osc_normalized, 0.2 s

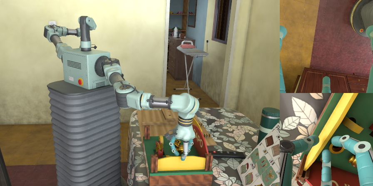R -60 -787 155, 2 4 -100, 68 73 4, 25, tips 0 -24 147, 16 10 146, -16 10 146. L 361 501 338, 0 0 -100, 0 -100 0, 142, tips 0 82 147, 71 -41 147, -71 -41 147. Base. Camera -886 -1298 737, 70 65 -30, 68 -73 1

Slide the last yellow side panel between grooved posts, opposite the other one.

[0.120, 0.050, 0.240, 0.000, -0.001, 0.086, 0.63, 0.000, 0.000, 0.000, 0.000, 0.000, 0.000, 0.000, 0.000, 0.000, 0.000, -0.002, 0.001, 0.000, 0.000, 0.000, -1.00, 0.000, 0.000, 0.000, 0.000, 0.000, 0.000, 0.000, 0.000, 0.000, 0.000, 0.000, 0.000]
